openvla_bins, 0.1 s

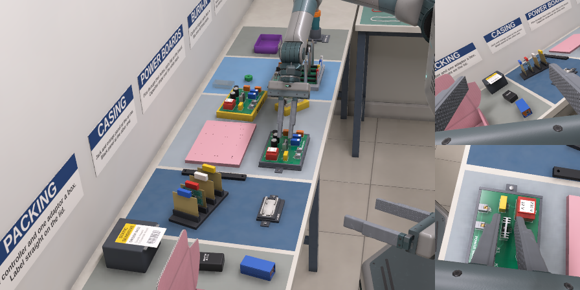R 214 -33 1993, -9 100 -2, -96 -9 26, 23. L 311 142 1314, -76 -23 61, 64 -18 74, 128. Base. Camera 1871, -7 -85 -53

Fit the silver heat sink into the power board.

128 112 128 128 127 127 45 128 128 128 128 128 128 255 128 128 128
